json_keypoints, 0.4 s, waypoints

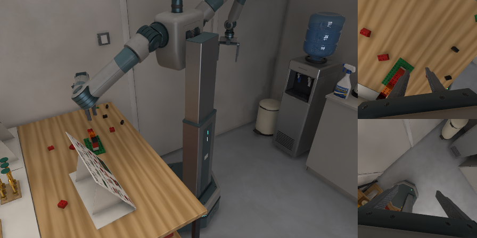R -42 -538 326, 0 0 -100, -95 -31 0, 128. L 444 391 136, -6 -2 -100, 30 -95 0, 54. Base. Camera -820 1315 1030, 46 -71 -53, -84 -55 0
{"right": {"points": [-42.8, -537.9, 446.2, 28.0, -515.0, 326.5, -112.8, -560.5, 326.0]}, "left": {"points": [450.4, 393.3, 255.8, 454.9, 355.7, 136.0, 432.4, 426.6, 136.0]}, "base": [0.0, 0.0, 0.000]}

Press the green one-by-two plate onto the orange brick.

{"right": {"points": [-42.5, -538.2, 446.0, 28.3, -515.3, 326.3, -112.5, -560.8, 325.7]}, "left": {"points": [529.1, 325.1, 238.8, 551.9, 294.2, 119.2, 492.1, 338.4, 119.4]}, "base": [-0.1, 0.1, 0.000]}
